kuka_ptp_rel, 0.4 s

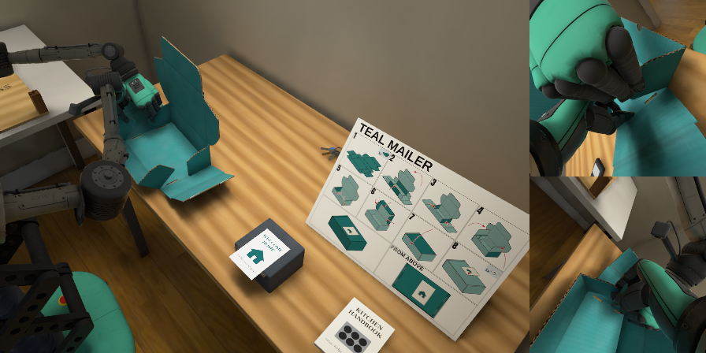R joints 75 5 -75 82 64 -59 -23, 487 185 83, 27 0 -96, 0 100 0, 0, tips 16 40 123, 17 51 125, 7 45 63, -10 42 56, -22 42 51. L joints 65 49 -61 84 99 -63 -74, 566 184 47, 25 -1 -97, 2 100 -1, 0, tips 16 -41 123, 17 -52 125, 6 -45 63, -10 -43 55, -22 -42 51. Torso joints 230. Base. Camera 277 -841 848, 40 56 -73, 82 -57 0

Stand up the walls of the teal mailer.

R: PTP_REL {A1 -0.01, A2 -0.04, A3 -0.01, A4 0.09, A5 -0.10, A6 -0.05, A7 0.13}
R: SET_thumb({thumb_x -4.7, thumb_y -17.2, thumb_z 14.1})
R: SET_index({index_x -4.7, index_y 17.0, index_z 16.9})
L: PTP_REL {A1 -0.22, A2 0.15, A3 0.02, A4 0.18, A5 0.00, A6 0.16, A7 -0.06}
L: SET_thumb({thumb_x -0.3, thumb_y -0.2, thumb_z 1.0})
L: SET_index({index_x 0.3, index_y 0.9, index_z -1.2})
